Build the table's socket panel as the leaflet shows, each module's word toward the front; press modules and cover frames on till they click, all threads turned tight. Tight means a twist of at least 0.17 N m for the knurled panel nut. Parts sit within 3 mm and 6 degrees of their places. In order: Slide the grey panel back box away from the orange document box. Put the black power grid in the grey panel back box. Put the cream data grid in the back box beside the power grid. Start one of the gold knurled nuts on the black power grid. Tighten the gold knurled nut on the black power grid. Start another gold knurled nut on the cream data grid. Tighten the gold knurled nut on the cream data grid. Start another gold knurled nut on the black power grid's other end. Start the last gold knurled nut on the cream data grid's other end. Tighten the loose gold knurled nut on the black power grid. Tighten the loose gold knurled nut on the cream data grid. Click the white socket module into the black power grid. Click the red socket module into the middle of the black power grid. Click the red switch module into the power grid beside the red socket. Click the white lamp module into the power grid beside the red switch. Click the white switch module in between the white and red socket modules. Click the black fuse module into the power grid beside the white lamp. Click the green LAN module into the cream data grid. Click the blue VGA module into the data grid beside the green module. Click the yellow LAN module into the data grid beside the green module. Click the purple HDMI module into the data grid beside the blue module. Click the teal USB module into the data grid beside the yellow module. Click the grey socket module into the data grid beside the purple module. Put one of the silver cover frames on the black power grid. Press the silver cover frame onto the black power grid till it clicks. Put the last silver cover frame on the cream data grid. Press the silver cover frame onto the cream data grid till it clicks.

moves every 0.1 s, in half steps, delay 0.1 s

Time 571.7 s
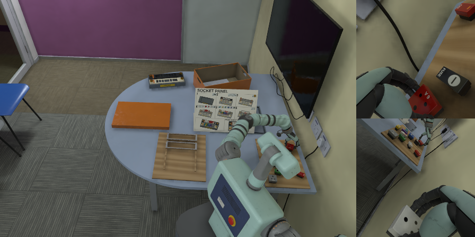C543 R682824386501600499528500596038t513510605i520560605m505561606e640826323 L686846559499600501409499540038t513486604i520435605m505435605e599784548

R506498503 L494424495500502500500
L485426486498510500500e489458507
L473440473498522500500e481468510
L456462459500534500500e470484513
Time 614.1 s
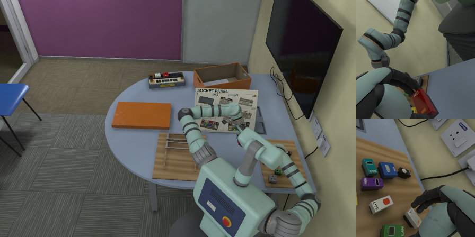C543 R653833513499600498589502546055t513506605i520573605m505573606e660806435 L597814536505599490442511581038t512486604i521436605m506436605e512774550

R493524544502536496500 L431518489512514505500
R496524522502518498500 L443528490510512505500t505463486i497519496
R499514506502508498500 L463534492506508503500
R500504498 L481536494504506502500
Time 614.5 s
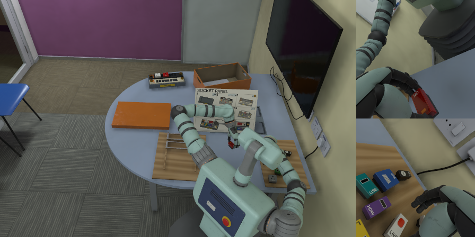C543 R651839524500600499598500519055t513505605i520574605m505573606e648802448 L582819535501600499450501587038t513486604i520436605m505436605e502765544

L492522497
hold
L498498498
hold
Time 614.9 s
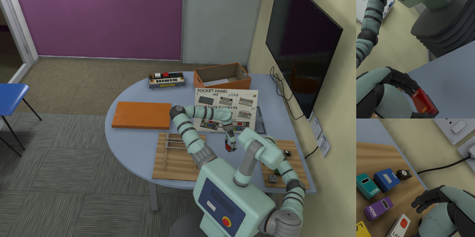C543 R651839525500600499598500519055t513505605i520574605m505573606e648802448 L580824535500600500452500588038t514486604i519436605m505436605e501766544

Lt502463487i499520495
hold
R500496496 L500496496
R501496494 L503496494
R501496494
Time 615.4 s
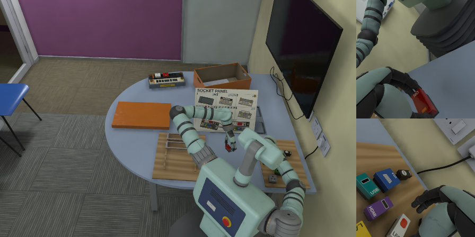C543 R652839524500600499598500519055t513505605i520574605m505573606e648802447 L580824535500600500452500588038t514486604i520436605m505436605e501766544

hold
hold
R500514496
R501530494t500503500i500498500m500497500
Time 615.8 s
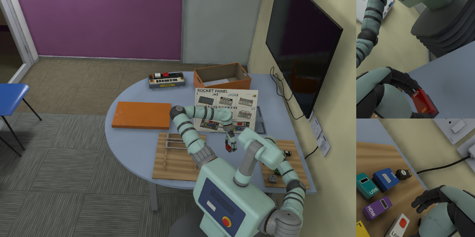C543 R652839524500600499598500519055t513505605i520574605m505573606e648802447 L581824534500600500452500588038t513486604i520436605m505436605e502766544

R501532494502498500500t500505500i500496500m500495500
R500528496i500496500m500495500
R500514498t500504500i500495500m500495500
Rt500504500i500495500m500495500
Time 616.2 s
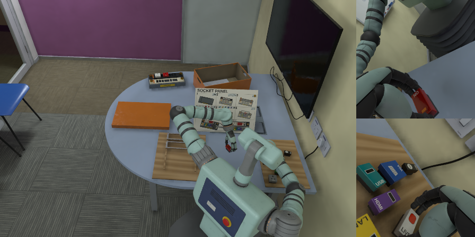C543 R652847524500600500598500519047t513510605i520570605m505568606e648805446 L581824534500600500452500588038t513486604i520436605m505436605e502766544

R498496496t500504500i500495500m500494500
Rt500504500i500495500m500497500 Lt502463486
Rt499499500i500495500m500500499
Rt500507499i500497499m500496498
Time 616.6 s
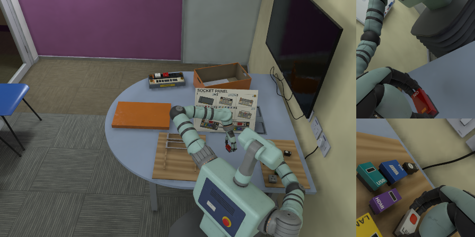C543 R652847524500600500598500520041t513511605i520565606m505565606e648805446 L581824534500600500452500588038t513486604i520436605m505436605e502766544

R498492496t501522495i499491498m500489496 L500496498
R498474498t503536489i498485496m499483495 L508496503
R500452498t504537487i498482496m499482494 L515498510
R501432494500498500500t504537487i498480495m499480494 L517498512
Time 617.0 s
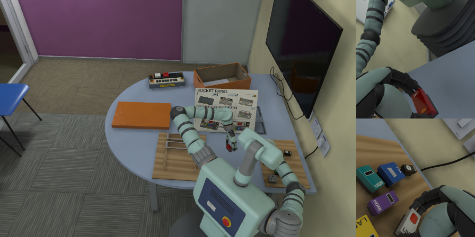C543 R652842524500600500598500520038t513514604i520564605m505564605e648804446 L582824536500600500452500588038t512486604i520436605m505436605e503768545

R499422486500494500500e516474500 L515496510
R504434466500480500500e542482478
R506454444500464500500e569490451 L502496498
R508474420498446500500e585508420
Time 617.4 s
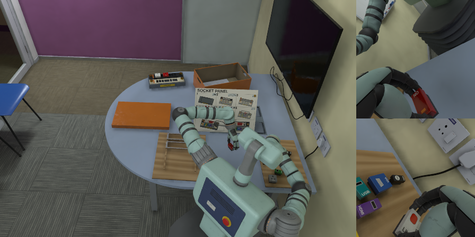C543 R652829519500600501595499530037t513513604i520564605m505563605e653801444 L584824538500600500452500588038t512486604i520436605m505436605e505770547

R512488401498432500500e585522394
R513494391498426502500e577530375
R512492389498424502500 L498496498
R512492387498422502500
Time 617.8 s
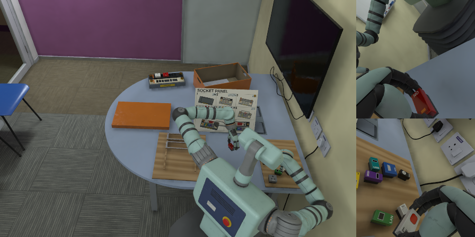C543 R655827495500600501563499578037t514513604i520563605m505563605e675806414 L585824537500600500452500588038t512486604i520436605m505436605e505771547

R512492387496422502500
R512492389498422500500
R514492389498422500500e504506364
R514494389498422502500e493500373
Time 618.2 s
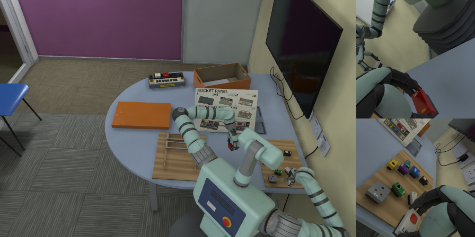C543 R657825474501600500516499599037t514513605i520563605m505563605e680808391 L585824538500600500452500588038t512486604i520436605m505436605e505771547

R514494389498422502500e490488384
R514492389498422502500e486482398
R511492393498424502500e483478416
R510492405498432502500e485476436
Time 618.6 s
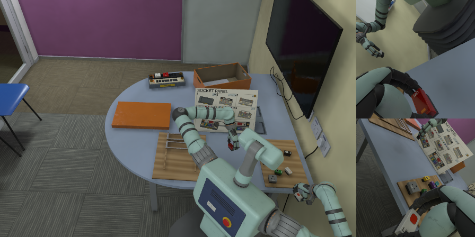C543 R661824448501600500452500588037t514513605i520563605m505563605e676805360 L585823537500600500452500588038t512486604i520436605m505436605e505771547

R508492420498442502500t502537486i498481495m500481493
R506496440498458502500
R504498458498472502500
R502498478498484502500
